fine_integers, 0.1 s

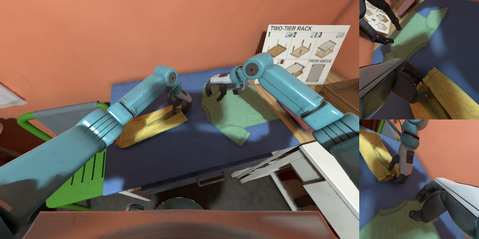R 591 -161 883, 0 0 -100, 71 70 0, 35, tips 15 22 124, 21 72 126, 4 72 126. L 566 -2 801, -10 24 -97, -37 89 26, 39, tips 15 -21 124, 21 -74 125, 4 -75 125. Base. Head 0 55. Camera 155 0 1315, 57 0 -82, 0 -100 0
59057,-16065,88279,12065,28991,33,3458,1526,2238,12435,2121,7183,12557,396,7209,12571,56650,-207,80150,5922,-30096,-3961,3862,1510,-2097,12442,2127,-7444,12524,439,-7475,12520,0,0,0,-10,9586

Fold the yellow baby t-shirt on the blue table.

59056,-16046,88281,12064,28993,36,3468,1548,2241,12447,2109,7113,12558,398,7217,12567,56433,167,80041,5935,-30099,-3975,3225,1561,-2721,12342,2125,-7037,12473,438,-7207,12471,-1,-4,0,-21,9584
